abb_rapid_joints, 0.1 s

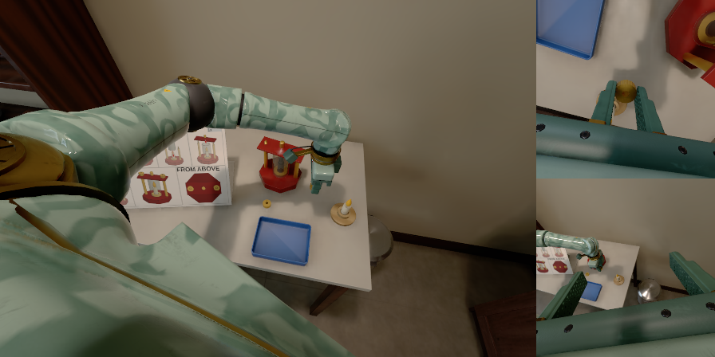R joints 86 67 -30 129 -106 92 -10, 375 -202 1448, 62 60 -50, 74 -67 11, 110. L joints 69 30 -89 81 98 -91 22, 483 169 937, -1 0 -100, 85 52 -1, 26. Torso joints 459. Base. Head 37 53. Camera 91 44 1488, 48 36 -80, 60 -80 0
T_ROB_R: MoveAbsJ [86.2,66.7,-29.9,129.5,-106.4,92.0,-10.3], vmax, fine, tool0;
T_ROB_R: g_MoveTo 110.0;
T_ROB_L: MoveAbsJ [68.6,30.1,-89.2,81.0,98.4,-91.2,21.5], vmax, fine, tool0;
T_ROB_L: g_MoveTo 25.6;
Set_torso [459.0];
Set_base [0.0,0.0,0.0];
Set_head [36.5,53.2];

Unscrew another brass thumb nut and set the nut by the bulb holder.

T_ROB_R: MoveAbsJ [86.1,66.7,-29.8,129.5,-106.3,91.9,-10.3], vmax, fine, tool0;
T_ROB_L: MoveAbsJ [63.3,27.3,-88.9,74.2,92.0,-84.9,12.0], vmax, fine, tool0;
T_ROB_L: g_MoveTo 0.4;
